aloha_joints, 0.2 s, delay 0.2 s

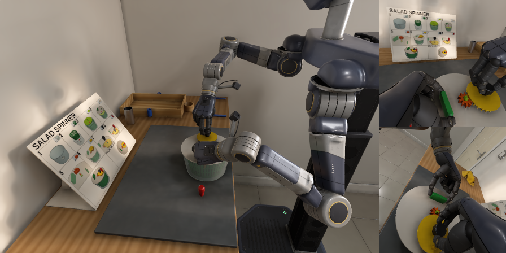R joints 19 98 -95 93 99 -47 -2, 437 79 167, 0 0 -100, 26 97 0, 22, tips 15 28 124, 24 64 125, 6 64 125, -10 41 58, -21 40 53. L joints 84 32 -70 116 67 -77 25, 436 187 139, 1 -68 -73, -100 -1 0, 33, tips 16 -14 124, 15 -79 125, 6 -45 63, -10 -42 56, -22 -41 51. Torso joints 602. Base. Camera 408 833 637, 11 -85 -51, -99 -12 -2
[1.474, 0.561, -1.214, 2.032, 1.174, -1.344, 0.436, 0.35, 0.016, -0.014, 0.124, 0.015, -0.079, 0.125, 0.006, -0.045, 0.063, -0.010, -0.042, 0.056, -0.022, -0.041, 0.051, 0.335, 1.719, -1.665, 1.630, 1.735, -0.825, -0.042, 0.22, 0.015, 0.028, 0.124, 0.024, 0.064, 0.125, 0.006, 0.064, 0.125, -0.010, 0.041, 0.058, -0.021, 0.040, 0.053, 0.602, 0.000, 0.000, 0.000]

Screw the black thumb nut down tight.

[1.472, 0.563, -1.213, 2.030, 1.174, -1.344, 0.436, 0.19, 0.016, -0.035, 0.120, 0.017, -0.058, 0.122, 0.006, -0.045, 0.063, -0.010, -0.042, 0.057, -0.021, -0.041, 0.051, 0.254, 1.772, -1.689, 1.788, 1.203, -1.007, 1.002, 0.07, 0.018, 0.050, 0.116, 0.022, 0.051, 0.121, 0.005, 0.054, 0.120, -0.010, 0.042, 0.056, -0.021, 0.041, 0.051, 0.601, 0.000, 0.000, 0.000]
